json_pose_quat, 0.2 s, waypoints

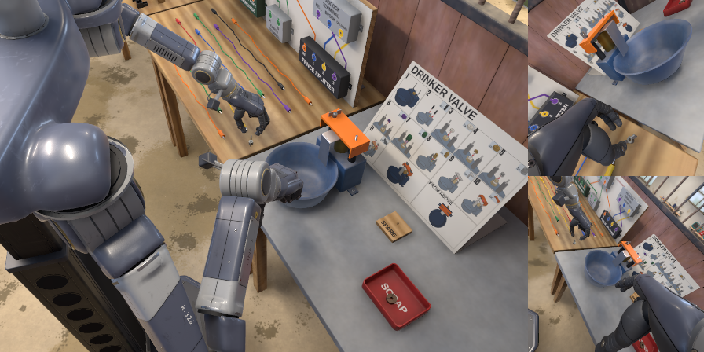R 361 -69 233, 0 0 -100, 72 70 0, 96, tips 16 -12 123, 24 105 124, 6 106 126, -10 40 66, -21 40 59. L 403 324 62, 0 0 -100, -95 31 0, 26, tips 15 -26 124, 24 -67 125, 6 -68 125, -10 -40 66, -22 -39 60. Base. Camera 215 -581 978, 15 61 -78, 97 -25 -1
{"right": {"position": [0.361, -0.069, 0.233], "rotation": [0.002, -0.389, -0.921, 0.000], "gripper": 0.096, "thumb": [0.016, -0.012, 0.123], "index": [0.024, 0.105, 0.124], "middle": [0.006, 0.106, 0.126], "ring": [-0.010, 0.040, 0.066], "little": [-0.021, 0.040, 0.059]}, "left": {"position": [0.403, 0.324, 0.062], "rotation": [0.001, 0.588, -0.809, -0.001], "gripper": 0.026, "thumb": [0.015, -0.026, 0.124], "index": [0.024, -0.067, 0.125], "middle": [0.006, -0.068, 0.125], "ring": [-0.010, -0.040, 0.066], "little": [-0.022, -0.039, 0.060]}, "base": [0.000, 0.000, 0.000]}

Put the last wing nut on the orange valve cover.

{"right": {"position": [0.362, -0.070, 0.233], "thumb": [0.015, -0.012, 0.124], "ring": [-0.010, 0.040, 0.065]}, "left": {"position": [0.401, 0.325, 0.016], "rotation": [0.001, 0.581, -0.814, -0.001], "middle": [0.006, -0.067, 0.125], "little": [-0.021, -0.039, 0.059]}}
